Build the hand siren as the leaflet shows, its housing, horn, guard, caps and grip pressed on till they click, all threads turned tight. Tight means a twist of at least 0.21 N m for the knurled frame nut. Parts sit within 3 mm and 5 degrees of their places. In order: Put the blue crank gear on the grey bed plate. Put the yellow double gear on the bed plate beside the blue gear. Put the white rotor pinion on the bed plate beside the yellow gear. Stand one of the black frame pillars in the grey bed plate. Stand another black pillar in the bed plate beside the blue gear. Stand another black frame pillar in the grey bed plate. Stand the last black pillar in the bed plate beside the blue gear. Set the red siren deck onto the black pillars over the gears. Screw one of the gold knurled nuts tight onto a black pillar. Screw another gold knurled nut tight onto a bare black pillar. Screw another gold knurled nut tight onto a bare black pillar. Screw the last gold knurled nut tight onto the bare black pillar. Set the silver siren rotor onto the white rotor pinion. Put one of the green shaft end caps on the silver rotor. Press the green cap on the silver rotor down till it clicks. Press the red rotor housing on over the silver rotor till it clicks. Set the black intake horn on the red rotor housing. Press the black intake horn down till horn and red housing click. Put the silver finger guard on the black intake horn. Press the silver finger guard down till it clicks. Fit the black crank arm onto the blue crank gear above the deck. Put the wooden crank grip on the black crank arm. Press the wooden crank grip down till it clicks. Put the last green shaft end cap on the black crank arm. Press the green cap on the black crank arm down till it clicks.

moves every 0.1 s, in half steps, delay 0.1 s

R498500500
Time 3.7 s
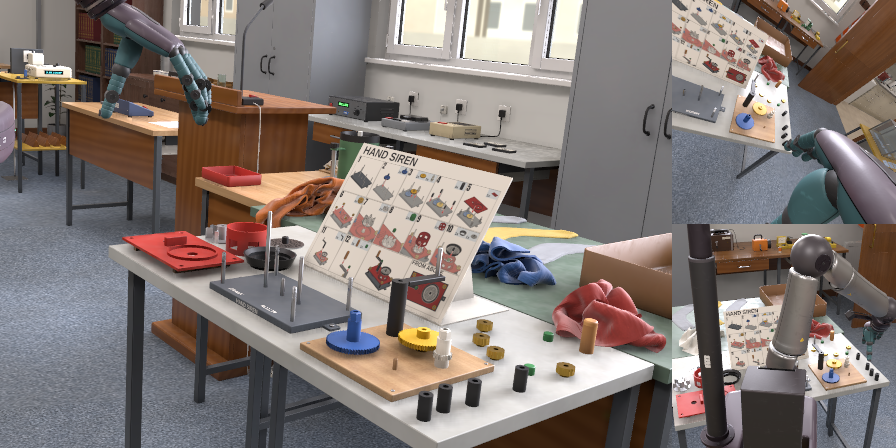C513 R442527511500600500597500524096t515488623i521606624m504606625r487607622l472604602e359425545

Rm500498500
Ri498500500m500481499r500489501l500498501
Ri496500500m500456485r500458494l502476507
Ri495500500m502445462r502437467l506446496
Rm502459456r503449447l507439468
Ri498500500m502483469r502477457l505462455
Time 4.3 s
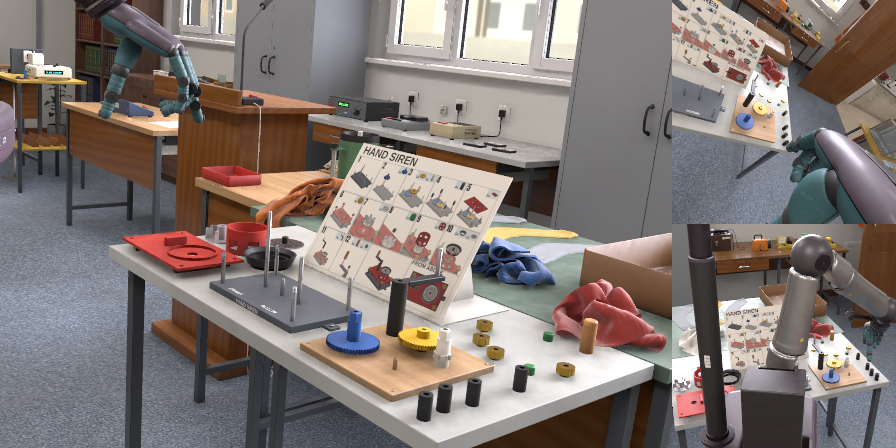C513 R442527511500600500597500524073t515488623i516605624m505548591r489543590l477550597e359425545

Rm501496487l501489465
Rm500499494l500500486
Rm500500496r500500498l501500497
Rm500500497r500500498l501500498 B501498501
Rr500500498 B503492504
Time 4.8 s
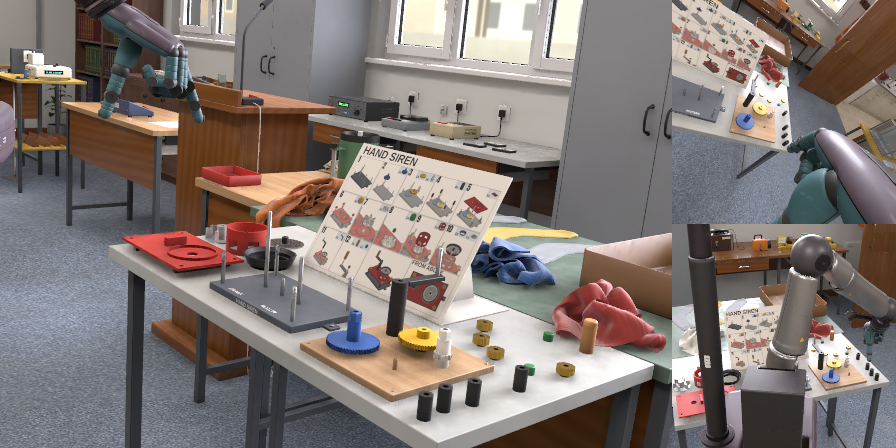C513 R442527511500600500597500525072t515488623i515605624m506544575r490539569l479538563e359425545

Rr500500498l500500498 B507483509
Rr500500498 B511474514
Rl500500499 B515466519
Rr500501499l500501499 B518459523
R502500498r500501499 B521452527
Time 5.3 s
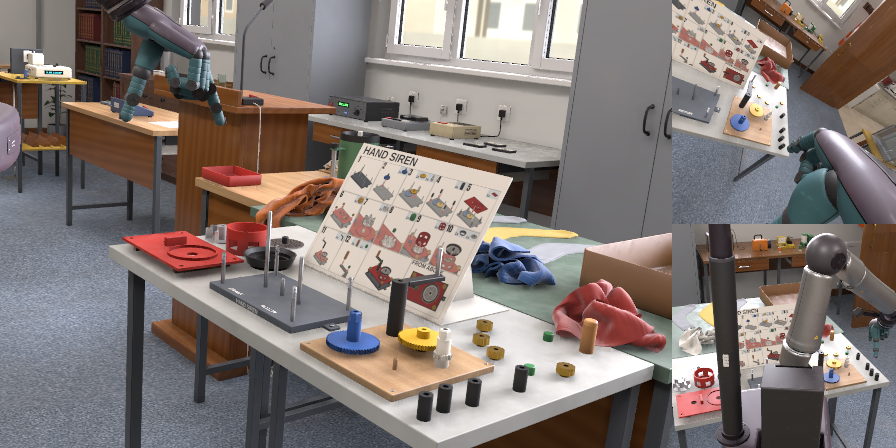C513 R453527505500600500595500530072t515488623i515605624m506544575r490539567l479539560e369425534

B524447529
B526442532
B528439534
B529436536
B530434537
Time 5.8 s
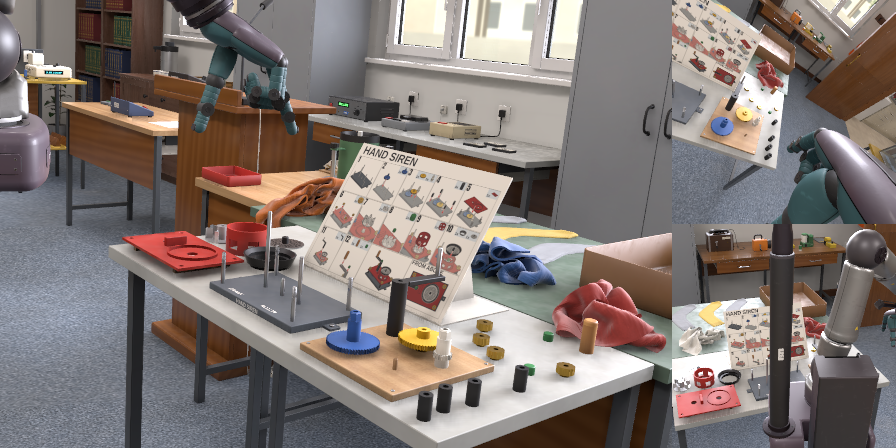C513 R480527493500600500591500541072t515488623i515605624m506544575r490540566l479539560e392425513

B530433538
B530433538
B529435536
B528438534
B526442532
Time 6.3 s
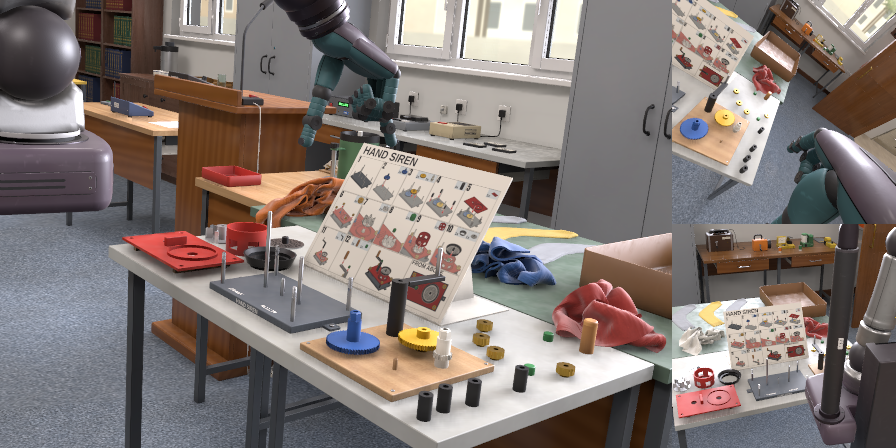C513 R511527484500600500585500552072t515488623i515605624m506544575r490540566l479539560e422425492

B524447530
B521453527
B518459523
B515466519
B511474515
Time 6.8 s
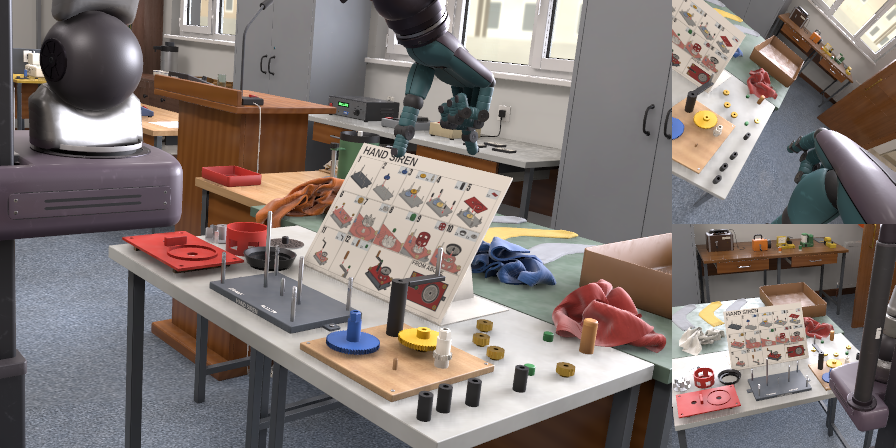C513 R534527481500600500580500560072t515488623i515605624m506544575r490540566l479539560e443425481

B508482510
B504491505
hold
hold
hold
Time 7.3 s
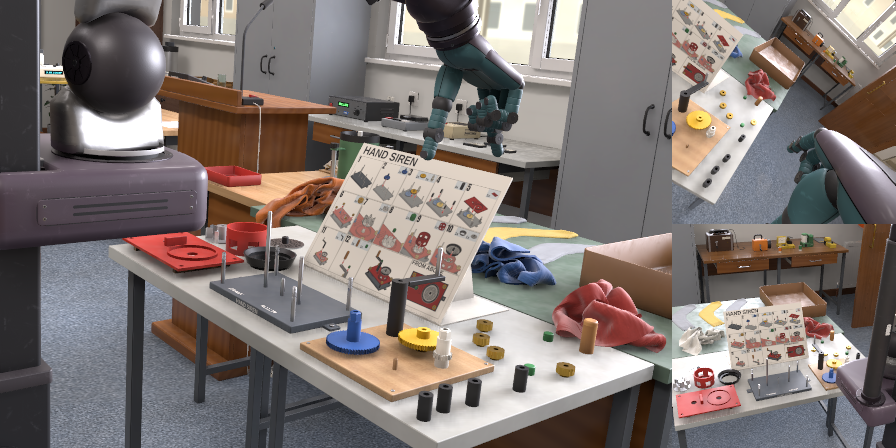C513 R538527481500600500579500562072t515488623i515605624m506544575r490540566l479539560e448425479

hold
R500498500t500501500i500499500
R496494513501496504500t500512501i500489501
R489490528503492506500t500512501i500488501
R482496553505488509500t500515501i500485501
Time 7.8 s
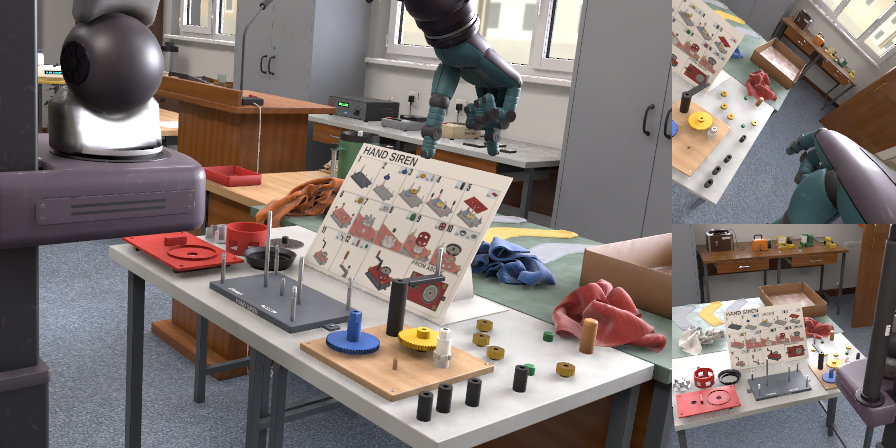C513 R537526482498600500578501563057t515497624i516596625m506544575r490540566l479539560e448425479

R477508571506484513500t500513500i500486500
R471520592508480515500t500513500i500487500
R469526605508478517500t500512500i500489500
R466526613510476519500t501516499i501485499m500500498r500500498l500500499
R464526617512476519500t500502500i500497500m500500499r500500499l501500500
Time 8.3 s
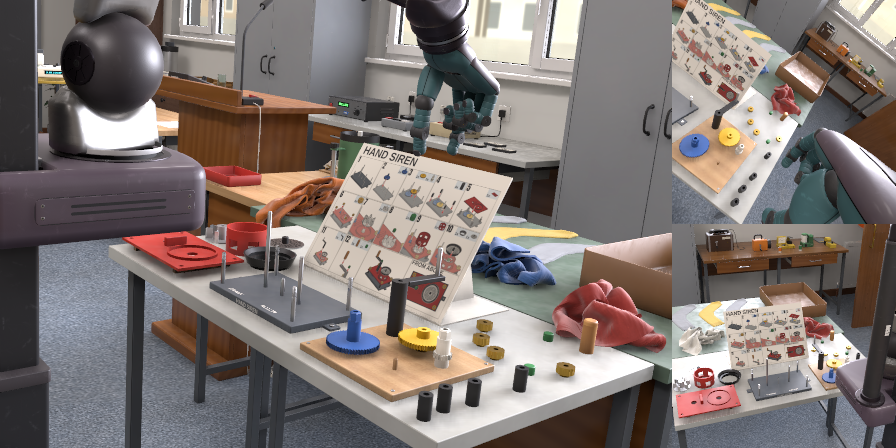C513 R531530502487599505567506574027t515517624i516575625m506544574r490540566l479539560e451426480

R464524617514476518500t500502500i500496500
R464524617514476518500t499497500i499504500m500500501r500500501
R466522617514476518500i499503500
R466522615514476518500
R466522613516478518500
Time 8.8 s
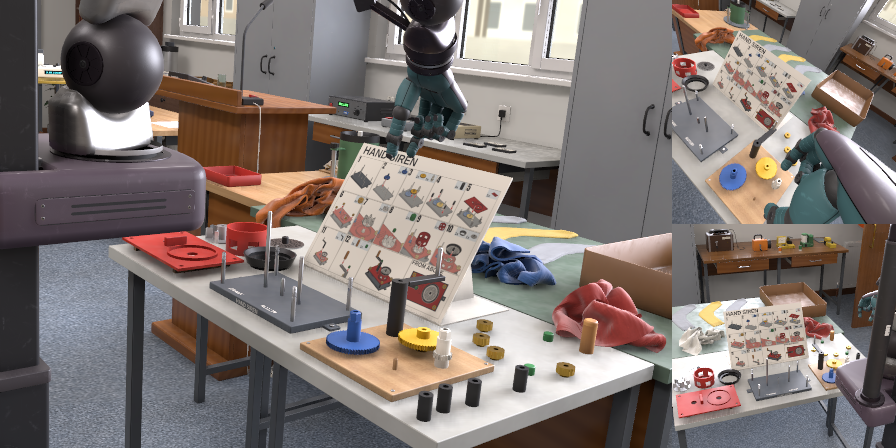C513 R523535528471595511552506585027t515517624i515576625m506544574r490540566l479539560e461428479

R465522609516478516500
R470520599516482514500
R474516584514484512500
R480516563511488509500
R485514544509490507500
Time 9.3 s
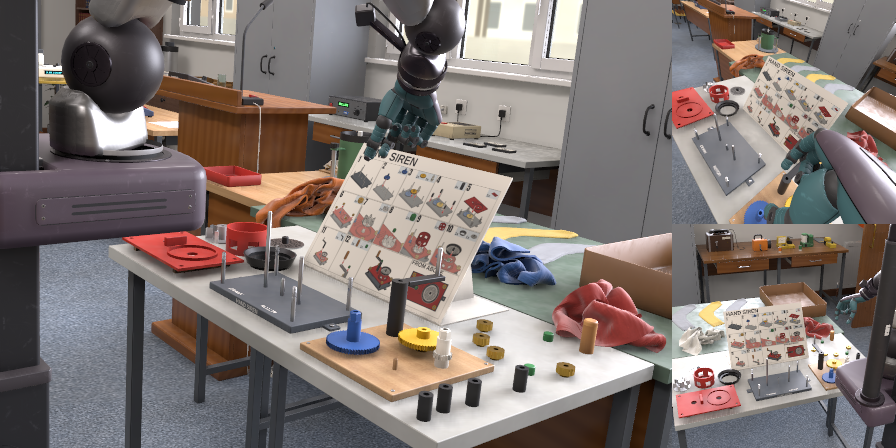C513 R517539549459590515539502592028t515517624i515577625m506544574r490540566l479539560e475434480

R491510523
R495504509
hold
hold
hold
hold
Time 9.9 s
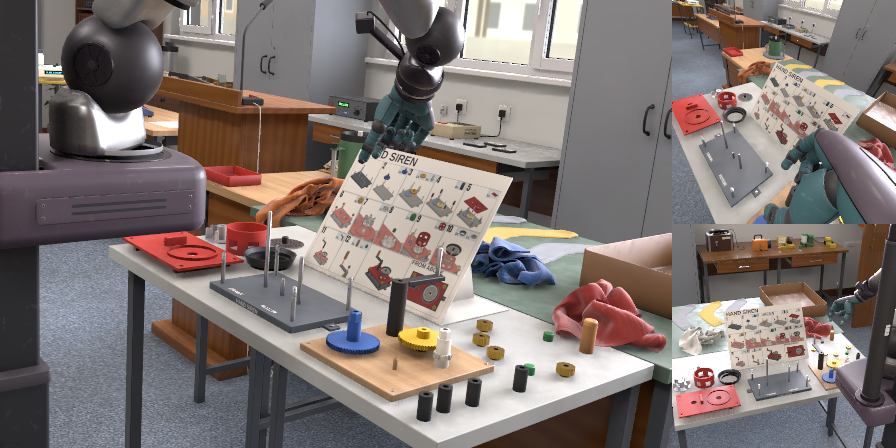C513 R516540552457589516537500593028t515517624i515577625m506544574r490540566l479539560e478436481

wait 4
R498500498
R498508498e499510494
R498518498e499520494
R496530499e499534496
R496540499e498542500
R498552498e502550500
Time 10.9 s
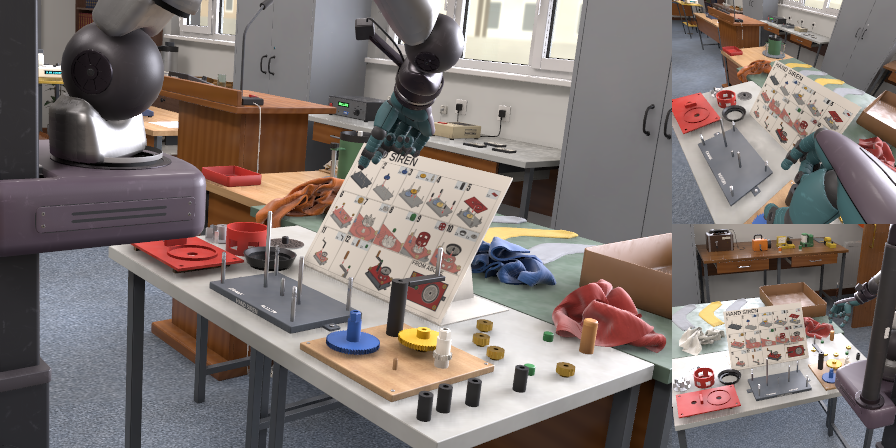C513 R516544552457589516537500593028t515517624i515577625m506544574r490540566l479539560e478441480

R498562498e508556499
R498562498e508556499
R498556498e504554499
R498550498e500552500
R498550498e500552500
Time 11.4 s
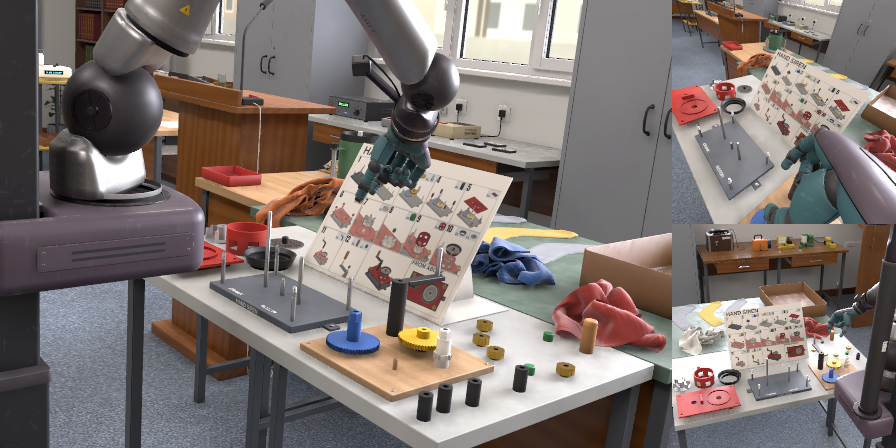C513 R516557552457589516537500593028t515517624i515577625m506544574r490540566l479539560e479452480

R498548498e498550500
R498550498e500552500
R498550500e500552500
R498550500e500552500
R498550498e500552500
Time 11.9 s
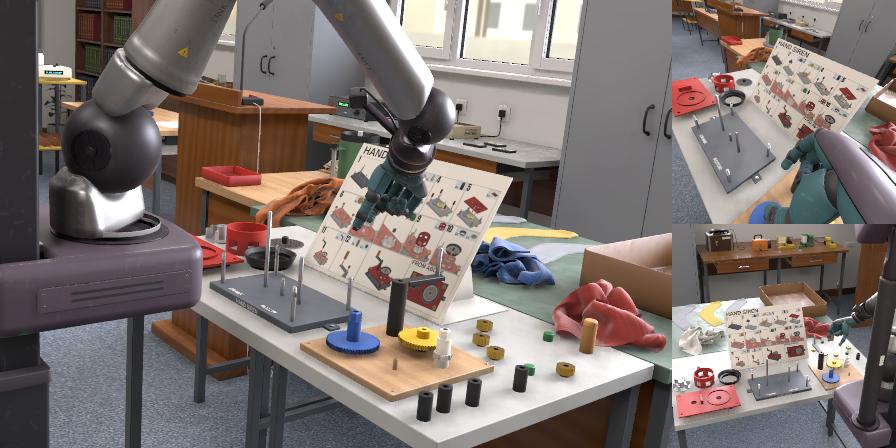C513 R516568552457589516537500593028t515517624i515577625m506544574r490540566l479539560e479464480

R498548498e498550500
R498550498e500552500
R498552498e500552500
R498552498e500552500
R500550498e500552500
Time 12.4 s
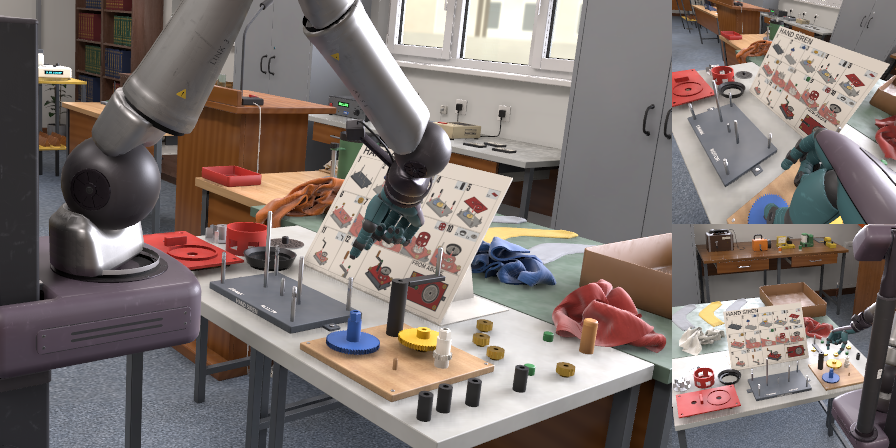C513 R515580552457589516537500593028t515517624i515577625m506544574r490540566l479539560e479475480

R498548498e498550500
R498548500e500550500
R498548500e500550500
R498548500e500550500
R500548498e498550500
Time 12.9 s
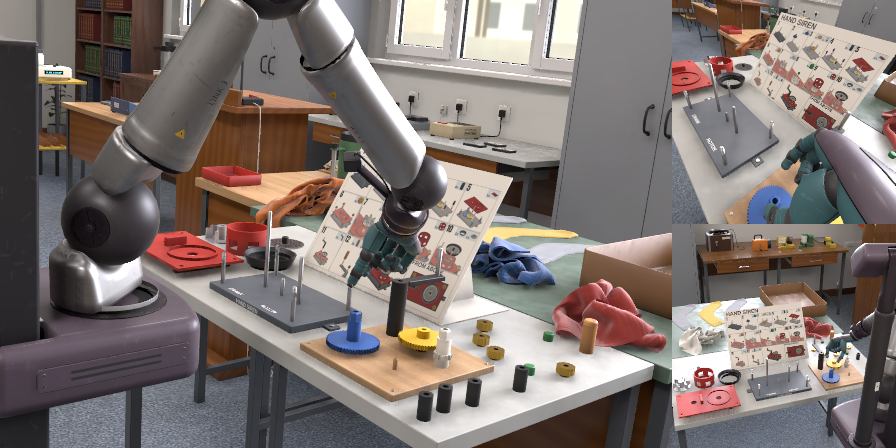C513 R515591552457589516537500593028t515517624i515577625m506544574r490540566l479539560e479486480

R500546498e496550501
R500540498e490548501
R498530498e492536501
R498516498e494522501
hold
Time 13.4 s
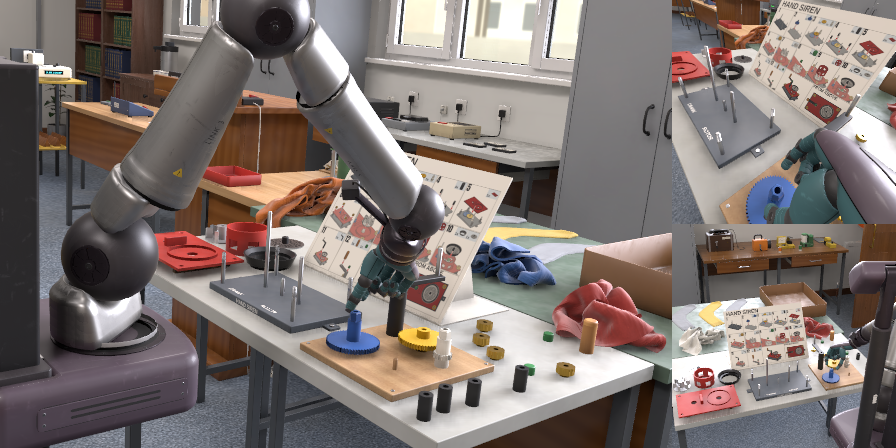C513 R515600552457589516537500593028t515517624i515577625m506544574r490540566l479539560e477495480

hold
hold
R498514500t500505500i500496500
R498526498
R498534498i500495500
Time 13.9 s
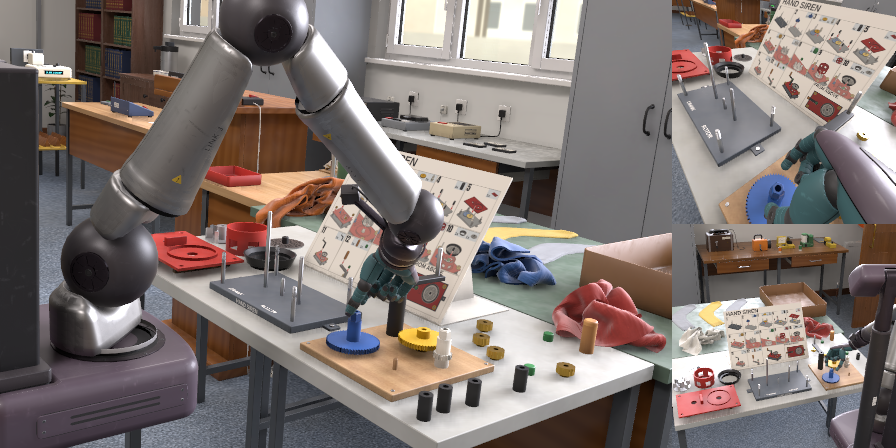C513 R515602552458589516537500593023t515521624i515574625m506544574r490540566l479539560e479496480

R498534498t500504500i500496500
R498526498i500496500
R498518498t500503500i500496500
R498510498t500503500i500496500
Rt500504500i500496500
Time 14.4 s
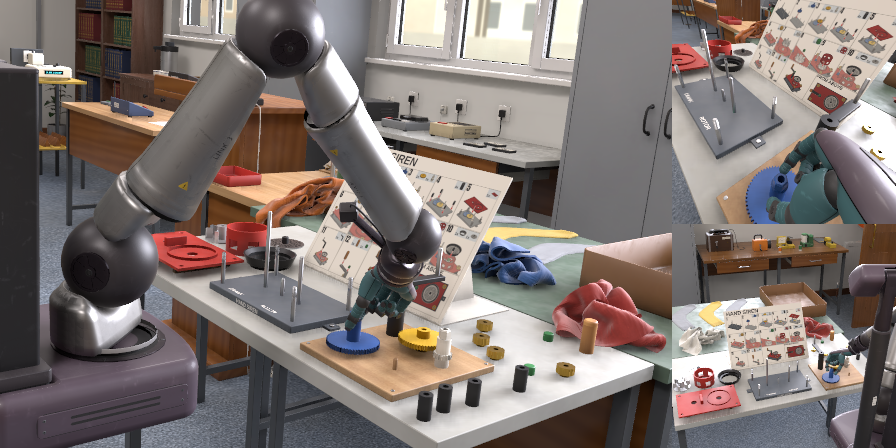C513 R515607552457589517537500593016t515525624i515568625m506544574r490540566l479539560e483499479

Ri500496500
Rt500504500i500496500
Rt500504500i500496500
Rt500504500i500495500
Rt500504500i500499500
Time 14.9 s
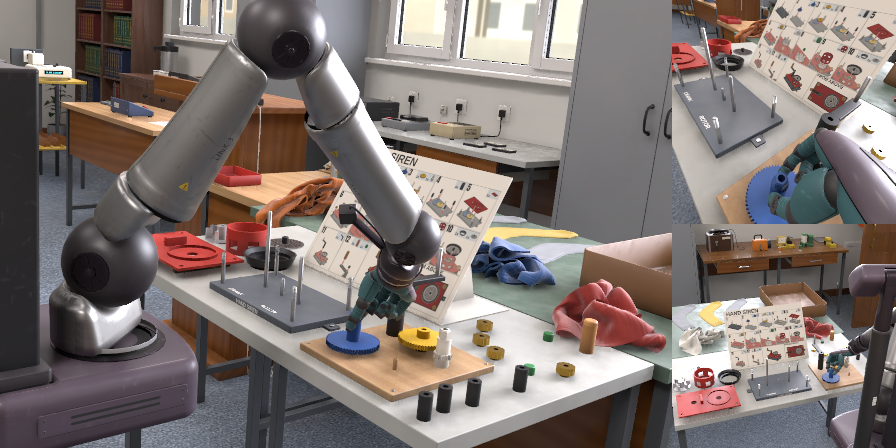C513 R515607552457589517537500593008t515530624i515563626m506544574r490540566l479539560e483499479

R500496500t500504499i500495499r500500499l500500499
R498478500t501510497i502490497m500500497r500500497l500500497
R496458502t501514495i502484494
R486438518m500500497r500500497l501500497
R475428537t502515496i503484495m500500497r500500497l501500498
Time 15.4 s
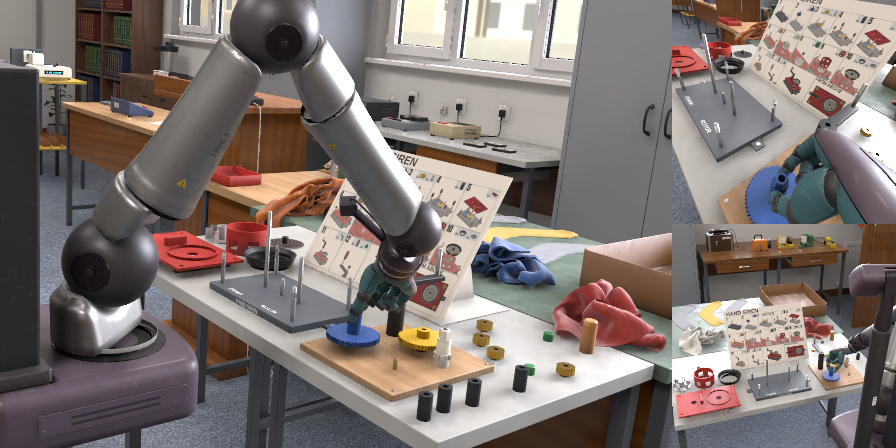C513 R515602553458589517537500593006t515531624i515561625m506544571r490540563l479539557e479496480

R462422563t502516495i502486495m500500497l501500498
R451420579m500500497r500500497l500500498
R445420588i502485495m500500497l500500498
R441420590m500500497r500501497l500500498
R441422592
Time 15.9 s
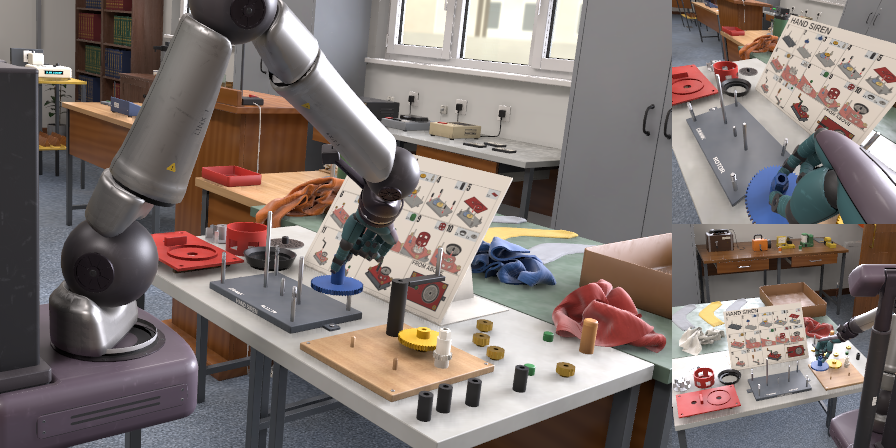C513 R505585569458589516537500593006t515531624i515561625m506544567r490540559l479540554e466489486

R441424594m500500497r500501498l500501498
R440430596
R438436599
R436444603m500501498r499501499l500501499
R435452605
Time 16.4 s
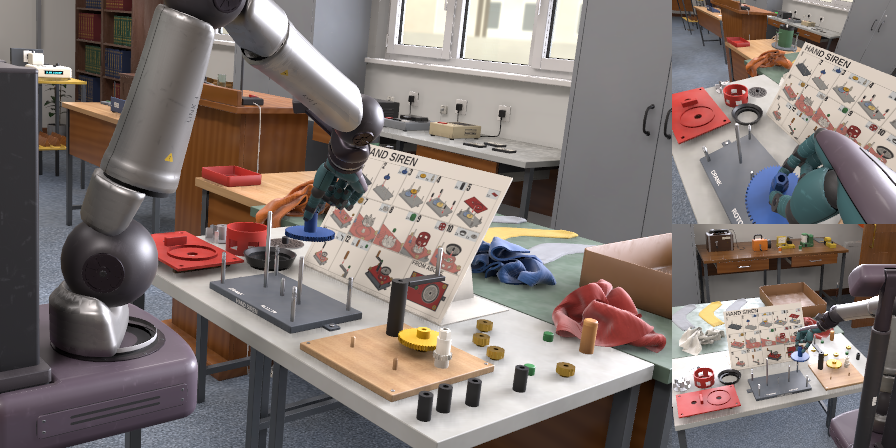C513 R492570591457589516536501593006t515532624i515562625m507544564r490541557l478541552e459487493

R435464607
R435476605r500502499
R440486596
R448490583
R459496562
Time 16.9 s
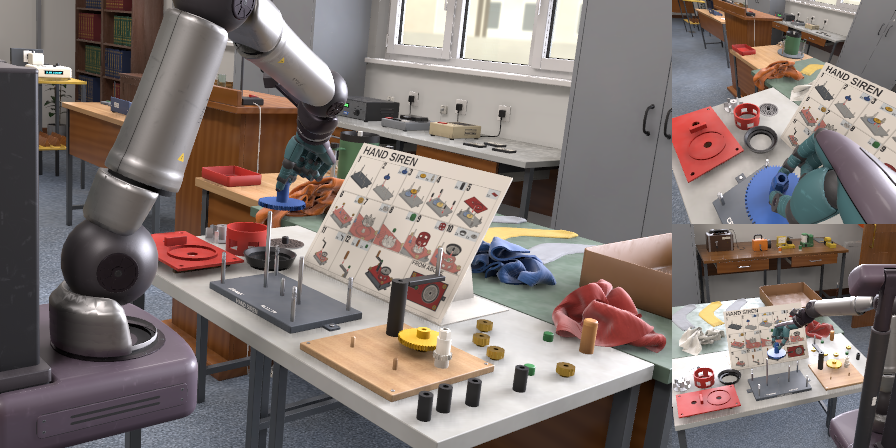C513 R479565614457589516536501593007t515532624i515562625m507545562r490543556l478541551e461489502

R471500542
R485502522
hold
hold
hold
